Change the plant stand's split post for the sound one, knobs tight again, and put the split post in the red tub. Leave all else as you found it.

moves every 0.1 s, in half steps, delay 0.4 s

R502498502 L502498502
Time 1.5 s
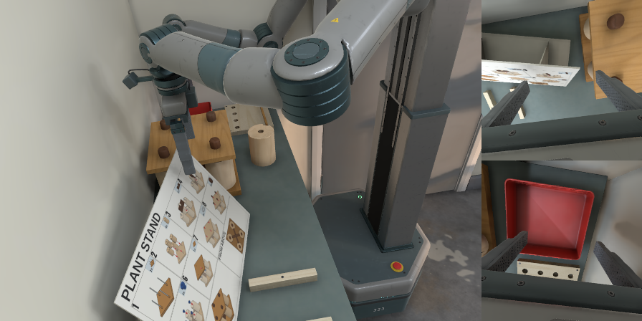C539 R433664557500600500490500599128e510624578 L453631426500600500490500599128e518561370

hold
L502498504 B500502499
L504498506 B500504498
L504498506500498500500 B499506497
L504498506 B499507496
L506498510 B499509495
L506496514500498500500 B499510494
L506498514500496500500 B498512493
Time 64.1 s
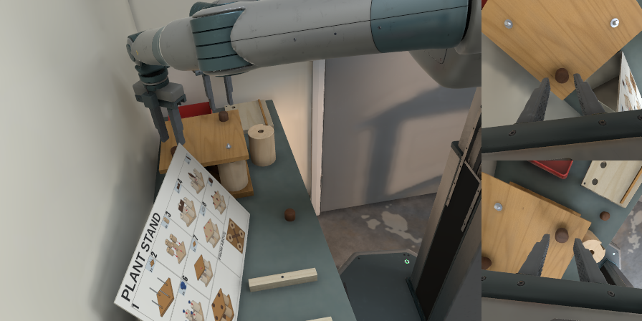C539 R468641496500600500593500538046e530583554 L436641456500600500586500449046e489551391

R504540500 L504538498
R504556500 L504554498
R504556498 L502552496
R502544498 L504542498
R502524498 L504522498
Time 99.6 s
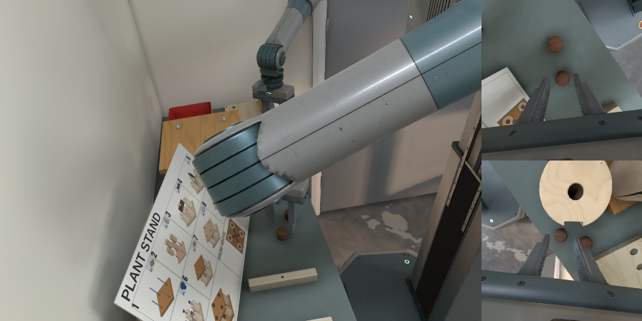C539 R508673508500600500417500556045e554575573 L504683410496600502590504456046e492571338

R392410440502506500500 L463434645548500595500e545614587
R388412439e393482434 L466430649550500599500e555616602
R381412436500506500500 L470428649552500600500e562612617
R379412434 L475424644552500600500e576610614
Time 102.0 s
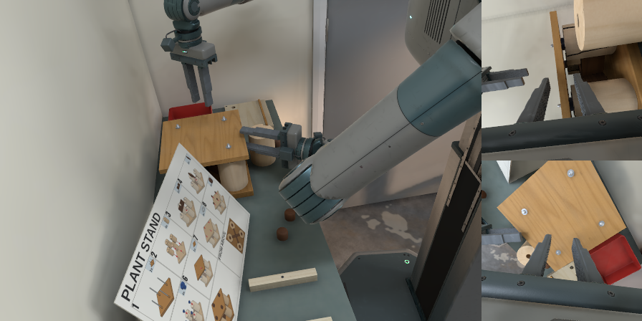C539 R457628482500600500421500562040e513566546 L479655474410500544500600500046e518615373

L467496514
hold
hold
L500498500500500500460
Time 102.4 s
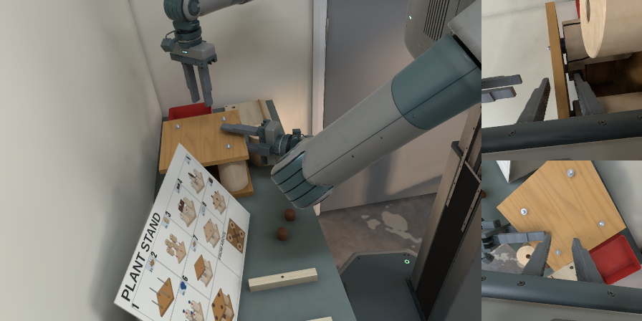C539 R457628482500600500421500562040e513566546 L466655481410500544500600500046e516612378

L502498500500500500460
L502498500500500500472
hold
hold
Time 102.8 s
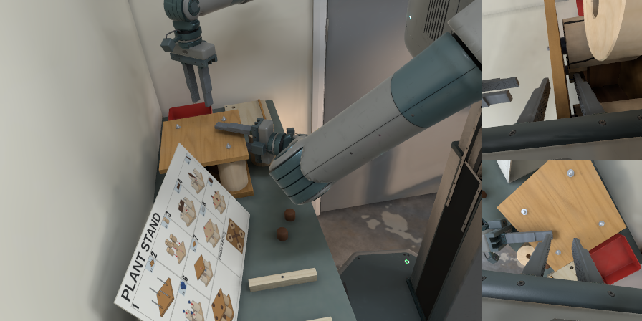C539 R457628482500600500421500562040e513566546 L464655481410500544500600500028e515611379

hold
hold
hold
hold
L502494500
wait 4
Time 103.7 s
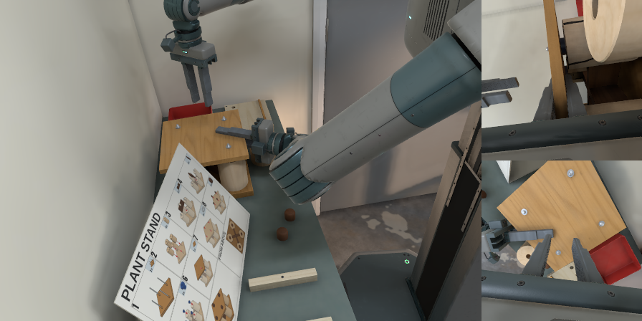C539 R457628482500600500421500562040e513566546 L463655482410500544500600500015e516611379

L502490498
L502482498
L502468498
L502456498
L502448498e479478494
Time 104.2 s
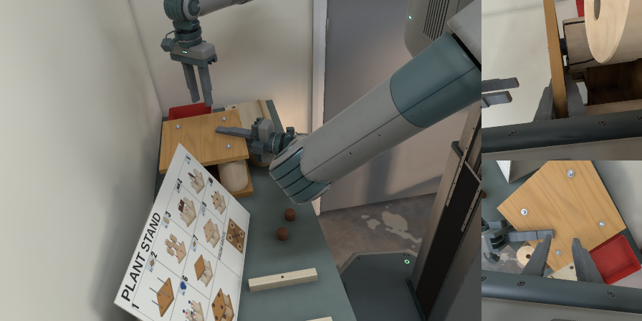C539 R457628482500600500421500562040e513566546 L463655482410501544501600500015e515611379

L502444498
L504444498
L509442495500502504500
L525450487500504504500
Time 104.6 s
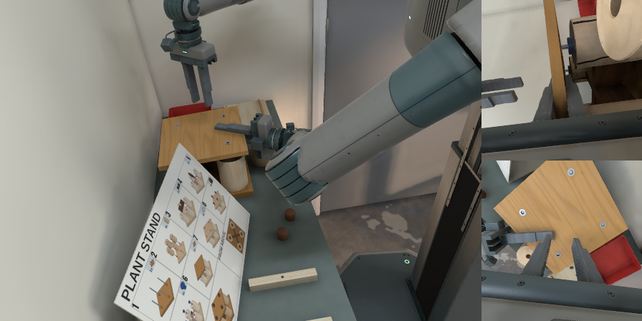C539 R457628482500600500421500562040e513566546 L464650482410502544502600500015e513609378

L542462479500506504500e489492473
L565478468500508504500e496500466
L582488462500510504500e501508462
L597492456500512504500e507514455
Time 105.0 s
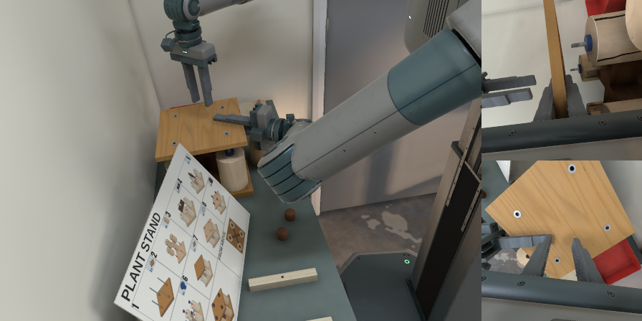C539 R457628482500600500421500562040e513565546 L465642481411502545502600500015e510606375

L607496451500514504500e510516450
L611494450500514504500e512516452
L613496448502514504500e515518454
L613496450502516504500e520522451
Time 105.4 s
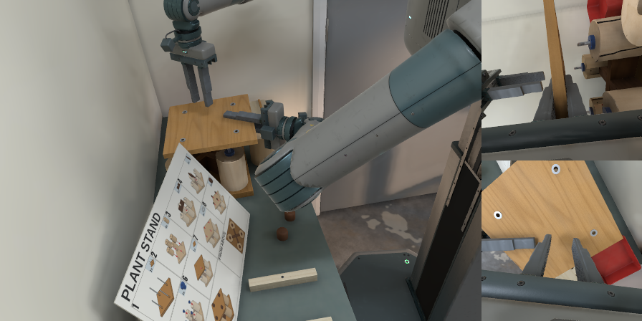C539 R457628482500600500421500562040e513566546 L476640476413502549502600499015e509606369

L613496448500516504500e537538437
L613496448500514504500
L614498446500514502500e556546429
L614496446502512504500e564548428
